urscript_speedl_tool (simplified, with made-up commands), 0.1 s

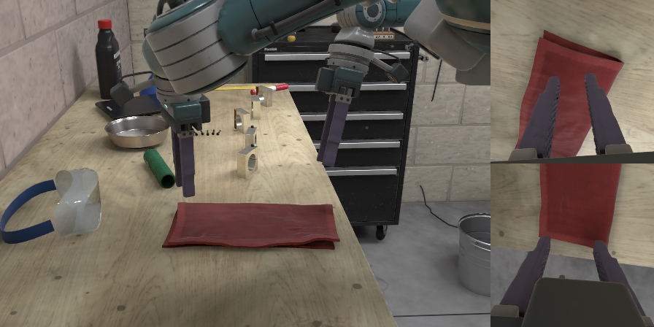R 127 307 773, -22 94 -27, -1 28 96, 48. L -94 335 735, 0 100 4, -39 -3 92, 28. Camera 1322, 0 38 92, 100 1 0

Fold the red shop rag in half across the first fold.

right: speedl(in_tool([-0.013, 0.142, -0.075, -0.37, -0.24, 0.04]), a=5)
right: rq_move(1)
left: speedl(in_tool([-0.004, 0.005, 0.045, -0.08, -0.05, -1.34]), a=5)
left: rq_move(167)
